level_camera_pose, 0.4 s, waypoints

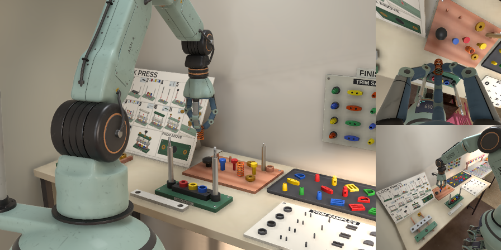R 23 441 1407, 0 100 0, 71 0 -70, 17, tips 0 -17 146, 15 9 146, -14 8 147. Base. Camera 610, -1 30 95, 100 3 0
R506610602500600500571500430017t500500500i500500500m500500500 B500500500

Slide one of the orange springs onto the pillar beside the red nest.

R484597576500600499577499436002t500508496i489493494m512494494
